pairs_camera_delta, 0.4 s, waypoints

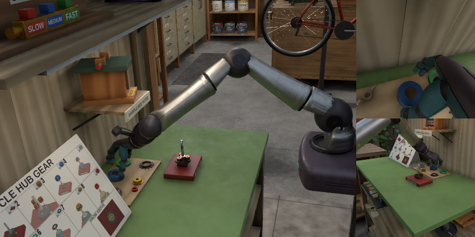R -223 172 1423, -31 92 24, -52 -38 77, 77, tips 15 1 124, 24 93 125, 6 93 125, -10 40 66, -21 39 60. Base. Camera 770, -7 -91 -40

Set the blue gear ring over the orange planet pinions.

position x=+0 y=+2 z=+0 rotation rx=-0.7 ry=-0.9 rz=-0.8 grip=-1 thumb thumb_x=+0 thumb_y=+1 thumb_z=+0 middle middle_x=+0 middle_y=+0 middle_z=-1 ring ring_x=+0 ring_y=+0 ring_z=+0 little little_x=+0 little_y=+0 little_z=+0 | base forward=+0 left=+0 turn_left=+0.0
